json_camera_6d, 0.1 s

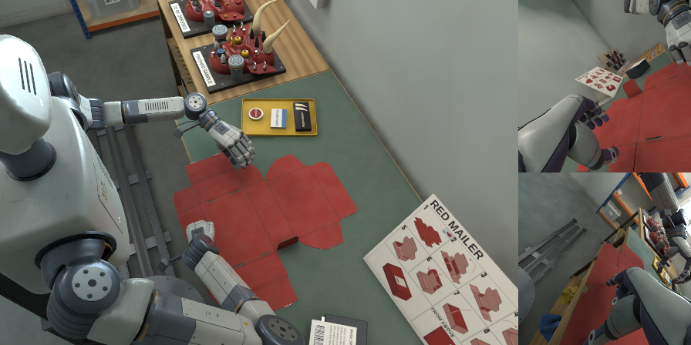R -168 214 1227, 11 49 87, -33 -81 49, 67, tips 15 -9 124, 15 102 125, 6 44 74, -10 40 66, -21 39 59. L -64 -32 1316, 42 76 50, -61 -17 77, 44, tips 15 -17 125, 21 -77 126, 4 -77 126, -12 -78 122, -27 -79 109. Camera 1181, 0 -54 -84
{"right": {"position": [-0.168, 0.214, 1.227], "rotation": [-0.939, 0.337, -0.073, -0.327, -0.806, 0.494], "gripper": 0.067, "thumb": [0.015, -0.009, 0.124], "index": [0.015, 0.102, 0.125], "middle": [0.006, 0.044, 0.074], "ring": [-0.010, 0.040, 0.066], "little": [-0.021, 0.039, 0.059]}, "left": {"position": [-0.064, -0.032, 1.316], "rotation": [-0.670, 0.632, -0.391, -0.611, -0.170, 0.773], "gripper": 0.044, "thumb": [0.015, -0.017, 0.125], "index": [0.021, -0.077, 0.126], "middle": [0.004, -0.077, 0.126], "ring": [-0.012, -0.078, 0.122], "little": [-0.027, -0.079, 0.109]}}

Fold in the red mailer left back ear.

{"right": {"position": [-0.171, 0.224, 1.241], "rotation": [-0.939, 0.337, -0.073, -0.326, -0.801, 0.501], "gripper": 0.067, "thumb": [0.015, -0.009, 0.125], "index": [0.015, 0.102, 0.125], "middle": [0.007, 0.044, 0.074], "ring": [-0.010, 0.040, 0.067], "little": [-0.021, 0.039, 0.059]}, "left": {"position": [-0.054, -0.048, 1.332], "rotation": [-0.610, 0.673, -0.419, -0.602, -0.049, 0.797], "gripper": 0.045, "thumb": [0.015, -0.017, 0.125], "index": [0.021, -0.077, 0.126], "middle": [0.004, -0.076, 0.125], "ring": [-0.012, -0.078, 0.122], "little": [-0.027, -0.080, 0.109]}}
